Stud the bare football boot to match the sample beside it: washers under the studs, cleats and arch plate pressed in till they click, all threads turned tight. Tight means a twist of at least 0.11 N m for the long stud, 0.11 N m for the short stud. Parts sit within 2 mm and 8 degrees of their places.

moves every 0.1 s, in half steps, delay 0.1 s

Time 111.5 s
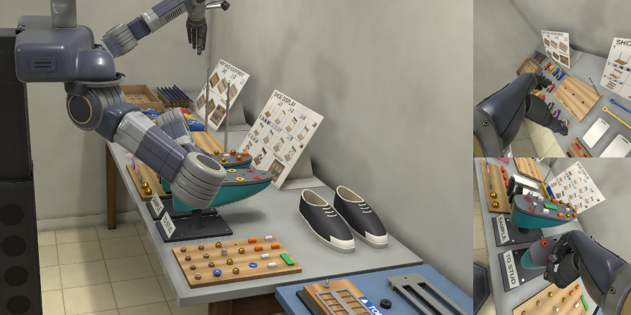C520 R478652616502600503535496593010t517529607i518563609m506544563r490542556l478541551e489609515 L474582771500600499499499400096t515512623i521394624m504394625r487393622l472396602e409571724

R500498500503422502500t500501499i500501499m500499505r500498503l500499504
R502496501502428501500m500500506r500499506l500499503
R500496503503428500500m500500506l501497504e512498518
R499496502503420502500m500500506r500500503l501498503e510542531
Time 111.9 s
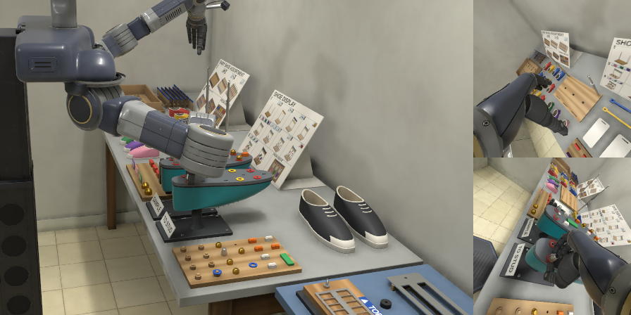C520 R478652616500600504479496598010t517529606i518565608m506544568r490540561l478540554e492592512 L474582771500600499499499400096t515512623i521394624m504394625r487393622l472396602e409571724

R496498499502410501500r500500502l501499503
R496498499502402501500m500500503r500500502
R494500501500392500500l500500502e538506601
R496500502500386500500m500500501r500500502
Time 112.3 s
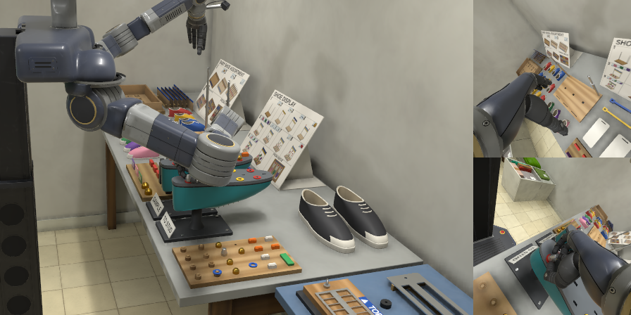C520 R477651617496600503422495562010t517529606i517565608m506544573r490540564l479539558e496600522 L474582771500600500499500400096t515512623i521394624m504394625r487393622l472396602e409571724

R497498500500384500500r500500502e531484625
R497498498500382500500l500501501
R495500497500382497500e510472623
R495500497500384497500e504444618
